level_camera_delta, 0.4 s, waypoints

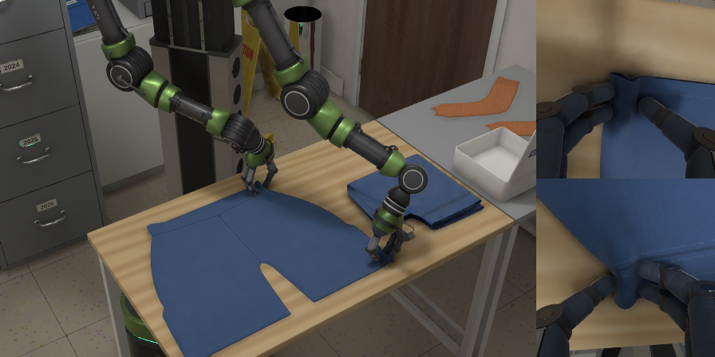R -32 1359 1697, 0 100 -1, -84 0 -54, 21, tips 0 -18 146, 12 20 147, -12 20 146. L 297 1360 1405, -1 100 0, -82 0 -57, 23, tips 0 21 145, 12 -19 146, -12 -19 146. Base. Camera 2158, 0 62 79, 100 1 0

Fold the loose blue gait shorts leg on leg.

R494502497500500500486t500509499i500494500m500494500 L495502497500500500490t500495501i500506500m500506500 B500500500
